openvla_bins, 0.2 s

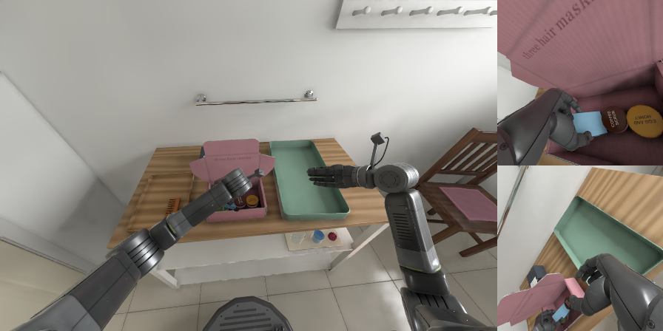R 219 22 576, -92 2 40, 40 3 92, 37, tips 15 21 124, 21 73 125, 4 73 125, -12 74 122, -28 76 109. L -89 132 683, -4 75 66, 56 57 -60, 25, tips 15 -18 125, 15 -74 126, 6 -44 74, -10 -41 66, -22 -40 59. Base. Head -5 42. Camera 632, 0 -73 -69

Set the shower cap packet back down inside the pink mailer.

128 128 128 128 128 128 100 128 128 128 128 128 128 128 128 128 128 128 128 128 128 128 128 128 128 128 128 128 22 128 122 127 129 134 126 128 128 126 128 128 126 129 128 127 128 128 128 128 128
